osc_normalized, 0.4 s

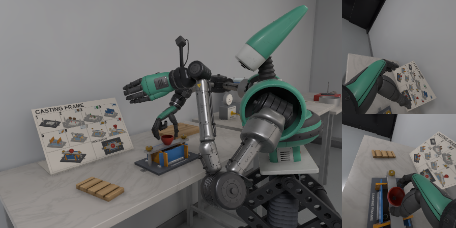R 466 9 122, -15 21 -97, 87 49 -3, 65, tips 15 7 124, 24 87 125, 6 87 125, -10 41 61, -22 39 55. L 465 253 373, 68 -70 -23, -69 -71 14, 96, tips 15 12 123, 21 -106 124, 4 -106 125, -13 -107 122, -28 -104 102. Base. Camera 127 1030 455, 29 -93 -21, -96 -29 -4

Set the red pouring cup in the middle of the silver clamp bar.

[-0.038, -0.003, 0.251, 0.000, 0.000, 0.000, -0.42, 0.000, -0.023, 0.000, 0.000, 0.017, 0.000, 0.000, 0.019, 0.000, 0.001, -0.002, 0.015, 0.000, 0.001, 0.009, 0.000, 0.000, 0.000, 0.000, 0.000, 0.000, -1.00, 0.000, 0.000, 0.000, 0.000, 0.000, 0.000, 0.000, 0.000, 0.000, 0.000, 0.000, 0.000, 0.000, 0.000, 0.000, 0.000, 0.000, 0.000]
